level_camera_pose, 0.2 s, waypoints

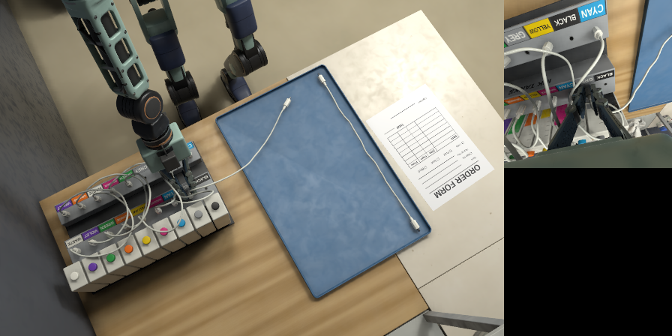R -153 1059 236, 22 89 -40, 89 -1 45, 13. Base. Camera 1160, 0 96 26, 100 0 0
R462765309522589460589499545013 B500500500

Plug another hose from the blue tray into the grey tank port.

R462764309522589459589499546028
